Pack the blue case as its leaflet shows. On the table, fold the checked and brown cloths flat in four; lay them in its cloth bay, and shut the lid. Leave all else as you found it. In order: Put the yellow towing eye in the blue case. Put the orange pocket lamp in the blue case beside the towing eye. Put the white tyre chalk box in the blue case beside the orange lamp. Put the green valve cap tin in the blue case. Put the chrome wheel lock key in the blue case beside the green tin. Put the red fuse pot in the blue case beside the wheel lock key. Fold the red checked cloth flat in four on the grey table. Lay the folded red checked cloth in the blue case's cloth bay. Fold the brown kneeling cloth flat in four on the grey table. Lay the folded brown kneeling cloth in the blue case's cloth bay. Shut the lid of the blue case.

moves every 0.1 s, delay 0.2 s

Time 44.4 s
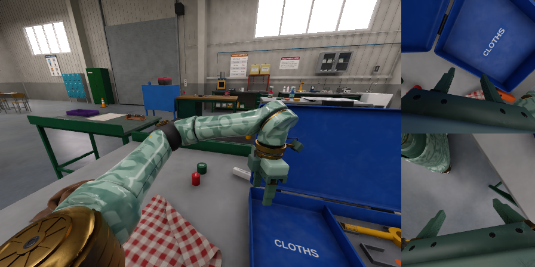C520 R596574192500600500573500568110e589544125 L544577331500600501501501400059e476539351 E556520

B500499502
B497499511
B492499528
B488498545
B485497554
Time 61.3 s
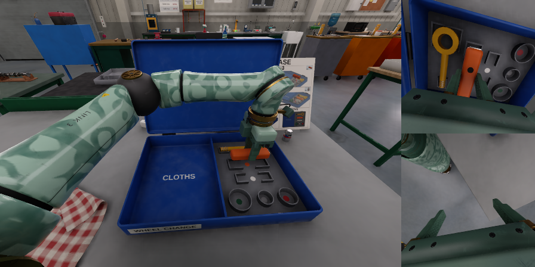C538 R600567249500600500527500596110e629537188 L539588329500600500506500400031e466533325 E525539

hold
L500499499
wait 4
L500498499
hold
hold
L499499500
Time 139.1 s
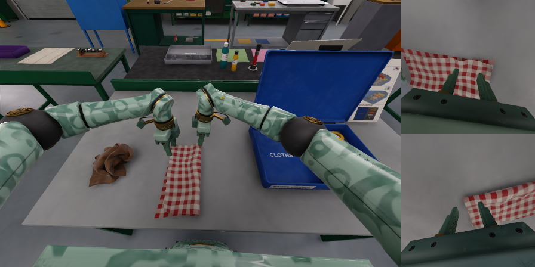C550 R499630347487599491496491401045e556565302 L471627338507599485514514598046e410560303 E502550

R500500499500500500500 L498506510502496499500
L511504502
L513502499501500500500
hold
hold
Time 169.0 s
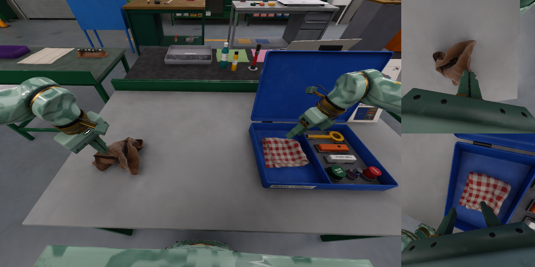C550 R587606335470595503586526545055e628540267 L421601318503600505453505412002e367534266 E502550

R475492501508488513500 L530461510501497499500
R476491501509488513500 L531460511501497499500
R476491500508488513500 L530461510501496499500
R476491500508488513500 L530461509501496499500
R475492500508488514500 L530460510501496499500
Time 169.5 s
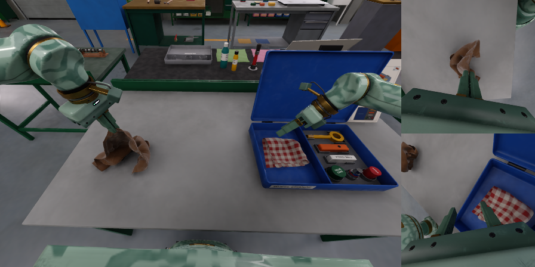C550 R574602336448585505565535567055e628542267 L437581324503600507459508409002e375524277 E502550

R475491500508488514500 L530460510501496499500
R476491501509489513500 L530461510501497499500
R476492501511490513500 L530461511501497499500
R477492500512492513500 L530461510501496499500
R478492500512493513500 L530460510502496499500
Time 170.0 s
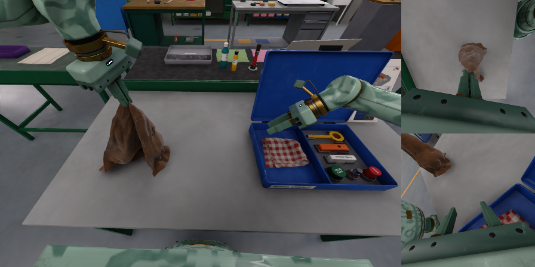C550 R560597336427569504538536585055e626548269 L454558329504600509466510406002e390511289 E502550

R478492501513493513500e498509500 L530460510502497499500
R477492501513493513500 L530461510502497499500
R477492501513493512500 L530461510501496499500
R477492500513493513500 L530460510501496499500
R478491500513493513500 L530460510502496499500
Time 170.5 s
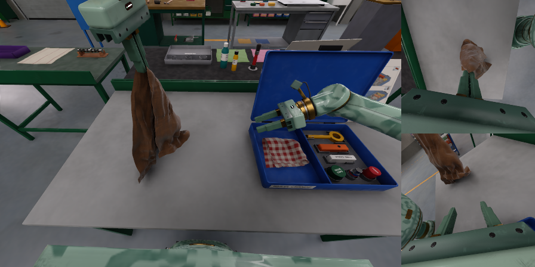C550 R549594337414551507521523595055e625552269 L468540334505599511472512405002e404501293 E502550

R479492500512494512500 L529462510502497499500
R482493500510495510500 L525468508502497499500
R486495500508496508500 L519475506501497499500
R492497499 L510486503
R497498499501499502500
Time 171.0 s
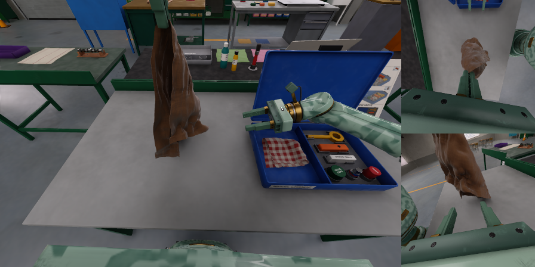C550 R537590338405530505506503600055e620561272 L484519339506599513478514403002e426489293 E502550

hold
hold
hold
hold
hold
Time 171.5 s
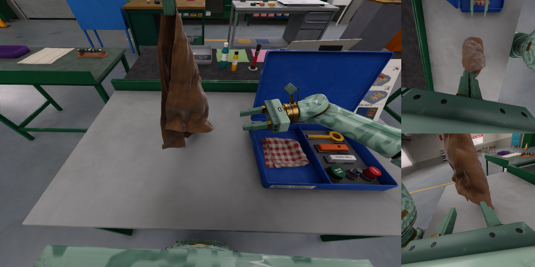C550 R536589338404527504504500600055e620562272 L486517340506599513479514403002e427488293 E502550

hold
hold
hold
hold
hold
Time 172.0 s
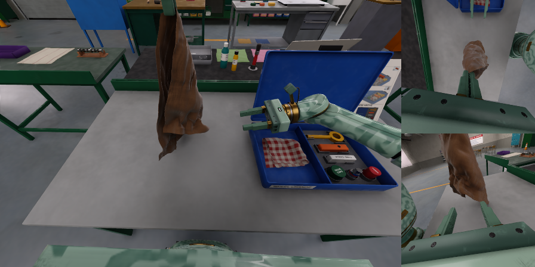C550 R536589338404527504504500600055e620562272 L486517340506599513479514403002e427488293 E502550

hold
hold
hold
hold
E500497
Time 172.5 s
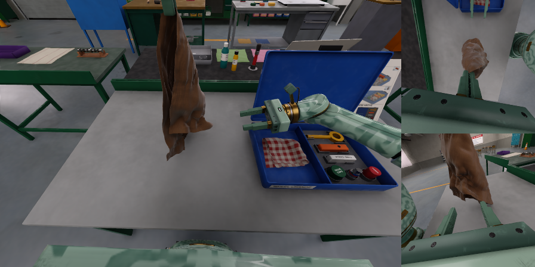C550 R536589338404527504504500600055e620562272 L486517340506599513479514403002e427488293 E502550

E503482
E507462
E509449
E508456
hold
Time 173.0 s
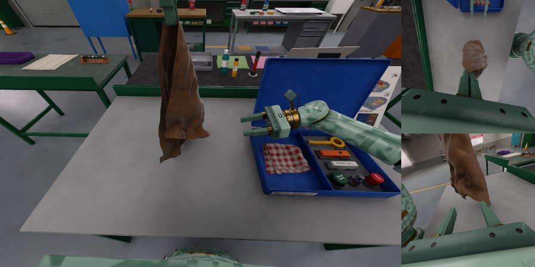C545 R538591336404527505506500600055e621564269 L488519339506599513478514404002e428490293 E503545

hold
hold
hold
hold
hold
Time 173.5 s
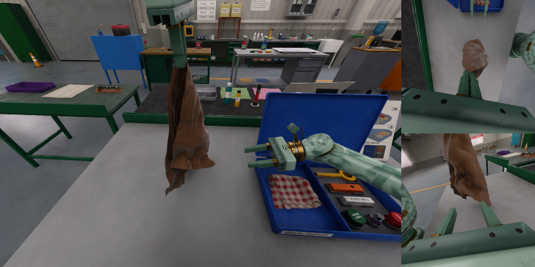C538 R540594334404527508508500600055e621566265 L490521338506599513476514404002e430492293 E504538

hold
hold
hold
hold
hold
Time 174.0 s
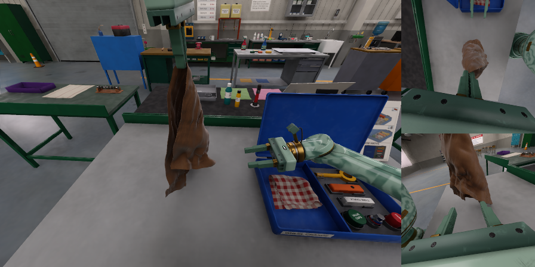C538 R540594334404527508508500600055e621566265 L490521338506599513476514404002e430492293 E504538

hold
hold
hold
hold
hold
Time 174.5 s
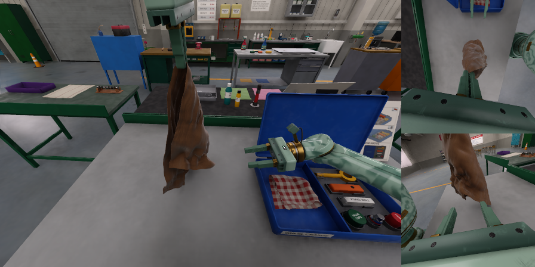C538 R540594334404527508508500600055e621566265 L490521338506599513476514404002e430492293 E504538

hold
hold
hold
hold
hold
hold
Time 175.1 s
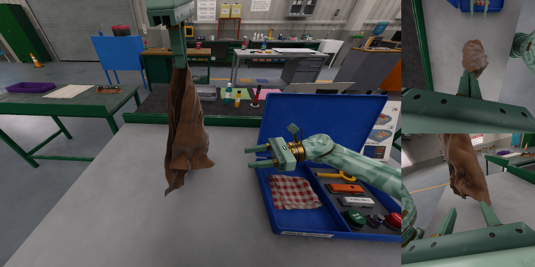C538 R540594334404527508508500600055e621566265 L490521338506599513476514404002e430492293 E504538

hold
hold
hold
hold
hold
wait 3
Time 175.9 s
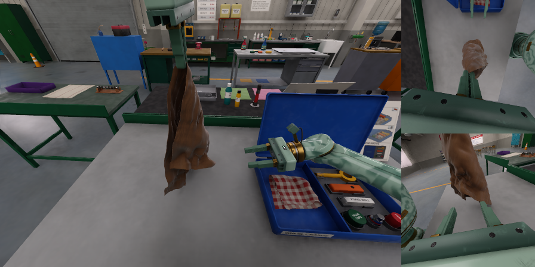C538 R540594334404527508508500600055e621566265 L490521338506599513476514404002e430492293 E504538

hold
hold
hold
L500499499500496499500
L500499499500491498500
L499499498499486498500
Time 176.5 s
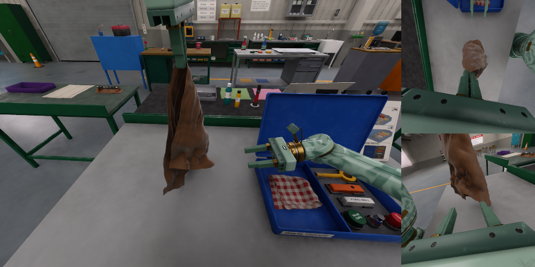C538 R540594334404527508508500600055e621566265 L490521338507599513478514404002e430492293 E504538

L499499498499482498500
L500498498499481497500
L500498498499481497500
L500499498498481497500
L500499498498480497500
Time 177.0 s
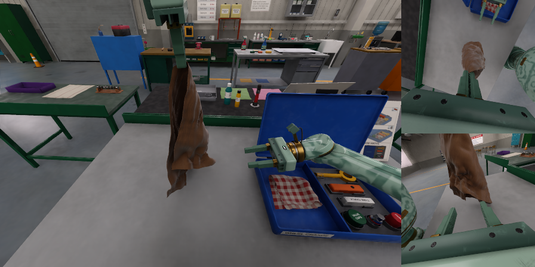C538 R540594334404527508508500600055e621566265 L490521338507599514504513401002e429492293 E504538

L500499498499480497500
L499499498499481498500
L499499498499481498500
L500499497498481497500
L500499497498481497500
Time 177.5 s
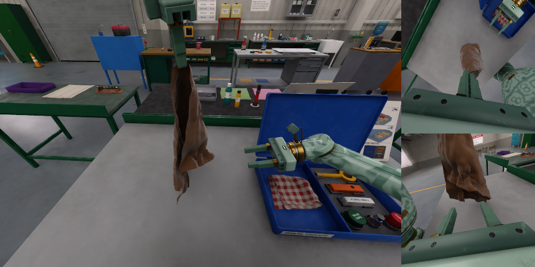C538 R540594334404527508508500600055e621566265 L490521337506599514542510410002e429493293 E504538

L500499497499481497500
L500498498499481498500
L500498498499481498500
L500499498499481497500
L499499497499480497500
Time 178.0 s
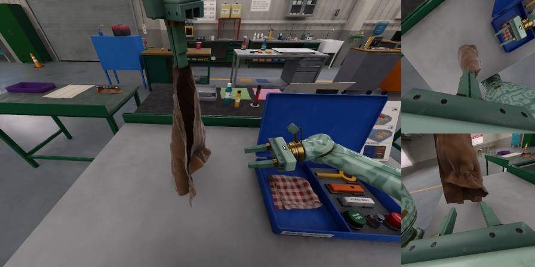C538 R540594334404527508508500600055e621566265 L490520336506599513571505429002e429493293 E504538

L499499498498480497500
L500498498498481497500
L500499498499481497500
L500499497499481498500
L499499497499481497500
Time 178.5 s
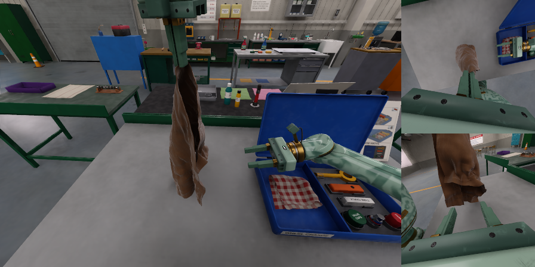C538 R540594334404527508508500600055e621566265 L490520335507599513589500455002e428493294 E504538

L500498498499481497500
L499499498498481497500
L500499498498481498500
L500499498498481497500
L500499497499480497500
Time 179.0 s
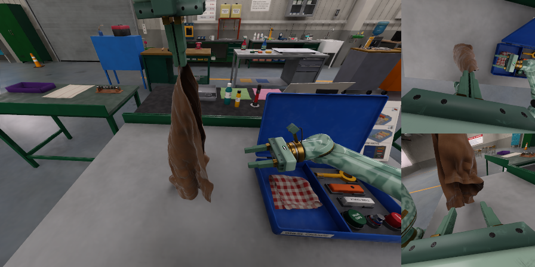C538 R540594334404527508508500600055e621566265 L490520334507599513599494492002e428494294 E504538

L499499497499480497500
L499499497499481498500
L500499498498481498500
L500499498498481497500
L500499498499481497500
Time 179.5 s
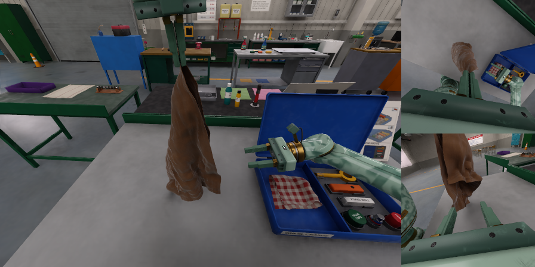C538 R540594334404527508508500600055e621566265 L490519333506599513596490527002e427494294 E504538

L499499498499481497500
L499498498499481497500
L500498498498481497500
L500499498498481498500e501504503
L500499498499481498500
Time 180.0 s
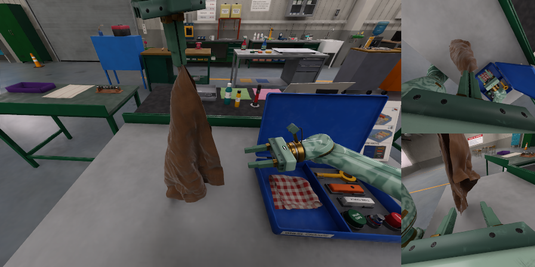C538 R540594334404527508508500600055e621566265 L490519333507599513580486558002e427495295 E504538

L500499498499484498500
L500499498499489498500
L500499498499494499500
hold
hold
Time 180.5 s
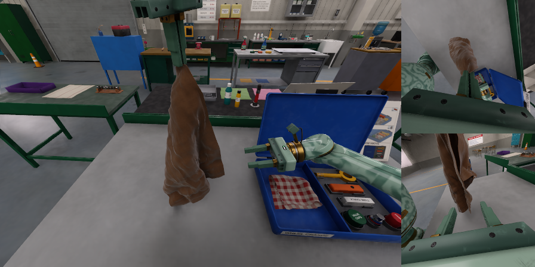C538 R540594334404527508508500600055e621566265 L490519332507599513564486576002e427496296 E504538

hold
hold
hold
L500500500
hold
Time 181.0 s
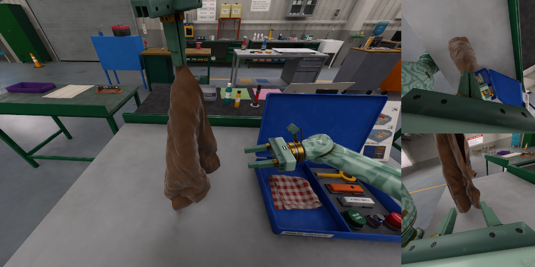C538 R540594334404527508508500600055e621566265 L490519332507599513564486576002e427496296 E504538

hold
hold
hold
hold
L499499498
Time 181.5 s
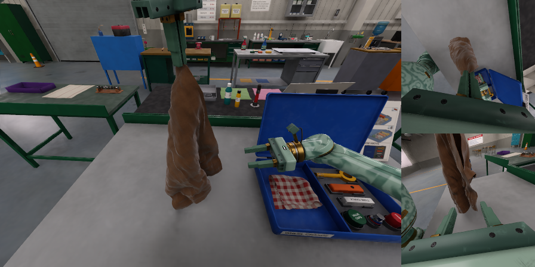C538 R540594334404527508508500600055e621566265 L490519332507599513564486576002e427496296 E504538

hold
hold
hold
L500499500
hold
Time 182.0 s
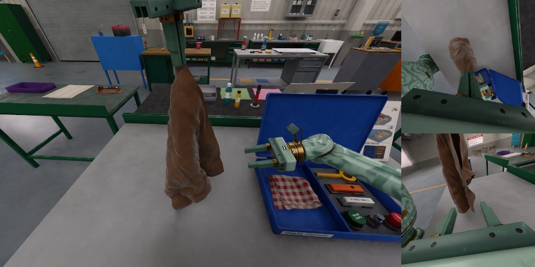C538 R540594334404527508508500600055e621566265 L490519332507599513564486576002e427496296 E504538

hold
hold
hold
hold
hold
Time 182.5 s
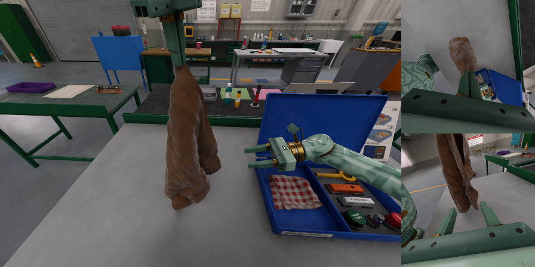C538 R540594334404527508508500600055e621566265 L490519332507599513564486576002e427496296 E504538

hold
hold
hold
hold
hold
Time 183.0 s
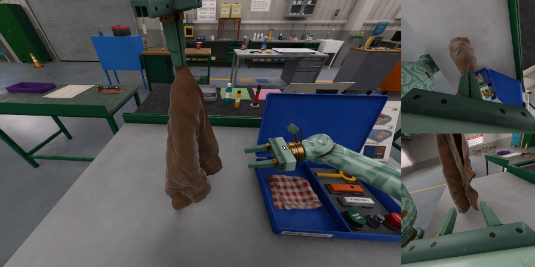C538 R540594334404527508508500600055e621566265 L490519332507599513564486576002e427496296 E504538

hold
hold
hold
R490499504500500500497
R479498508500500500493
R469497512
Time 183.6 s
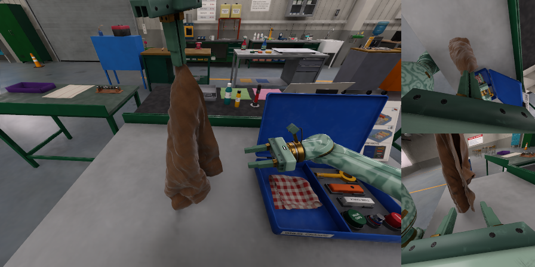C538 R539594335404527508508501600054e621566266 L490519332507599513564486576002e427496296 E504538

R466497514
R469497513
R476498510
R486498505
R495499501501500500497
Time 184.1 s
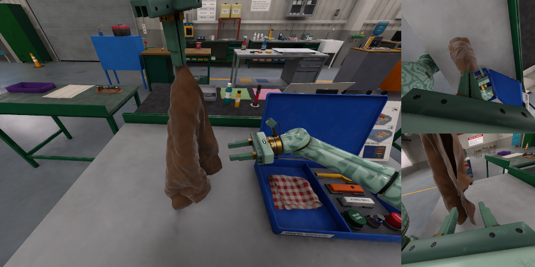C538 R524593341404527507508501600048e612569275 L490519332507599513564486576002e427496296 E504538

hold
R501499499500500500500
hold
hold
hold
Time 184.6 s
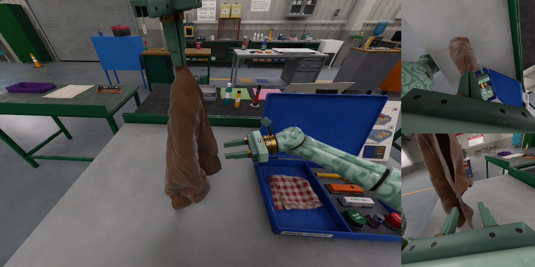C538 R523592342404527508508500600045e611569276 L490519332507599513564486576002e427496296 E504538

hold
hold
hold
R496502508500500500493
R492503516500500500490
R486503515500501500500
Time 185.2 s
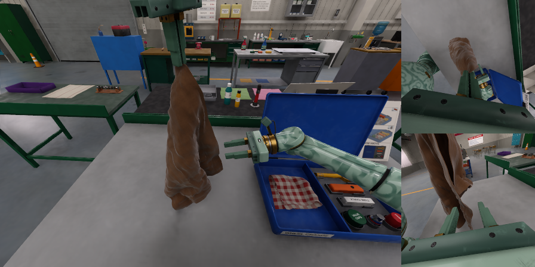C538 R523593342404527508508500600045e611569276 L490519332507599513564486576002e427496296 E504538

R482502508500503500500
R482501500500506500500e499500501
R485500494500508500500
R489500489500511500500
R490500487500513500500
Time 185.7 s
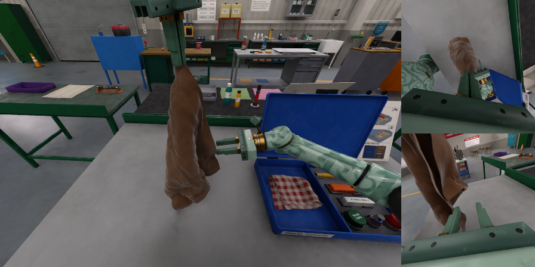C538 R514594346405527514515500599035e607569280 L490519332507599513564486576002e427496296 E504538

R491500489500515500500
R492499493500515500500
R493499496500513500500
R495499497500511500500
R498499498
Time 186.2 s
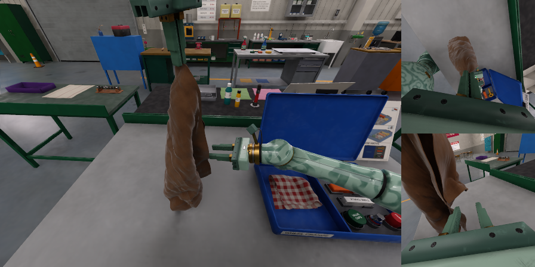C538 R510594342411527537539500592035e612565276 L490519332507599513564486576002e427496296 E504538

hold
hold
hold
hold
hold
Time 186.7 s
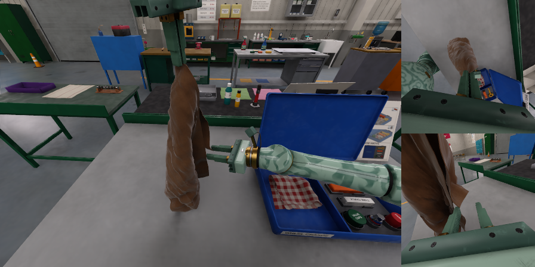C538 R509594342413527542543500590035e613561277 L490519332507599513564486576002e427496296 E504538

hold
hold
hold
hold
hold
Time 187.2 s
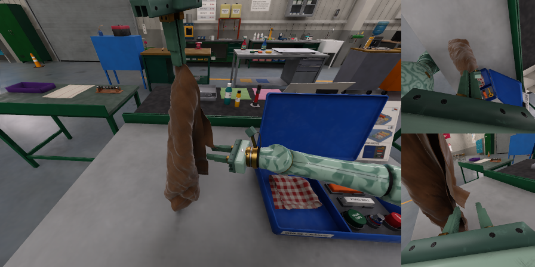C538 R509594342413527542543500590035e613561277 L490519332507599513564486576002e427496296 E504538

hold
hold
hold
hold
hold
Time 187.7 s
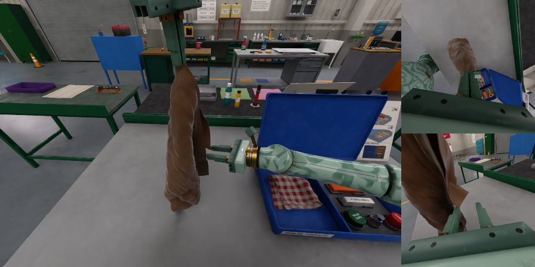C538 R509594342413527542543500590035e613561277 L490519332507599513564486576002e427496296 E504538

hold
hold
hold
hold
hold
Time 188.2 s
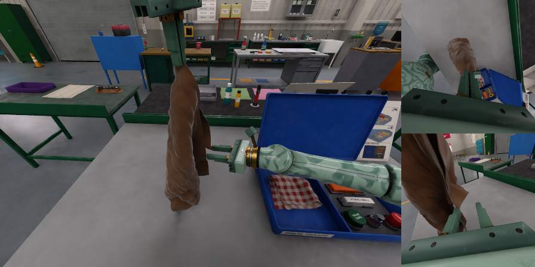C538 R509594342413527542543500590035e613561277 L490519332507599513564486576002e427496296 E504538

hold
hold
hold
hold
hold
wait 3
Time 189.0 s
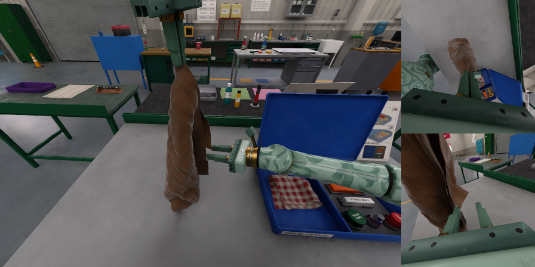C538 R509594342413527542543500590035e613561277 L490519332507599513564486576002e427496296 E504538

hold
hold
hold
hold
hold
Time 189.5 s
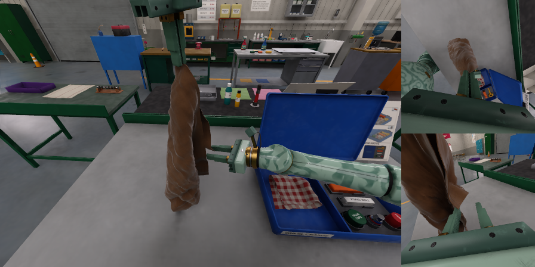C538 R509594342413527542543500590035e613561277 L490519332507599513564486576002e427496296 E504538

R498492499
R496485499
R495481498
R496483498500500500486
R498488499
R499495500500500500492
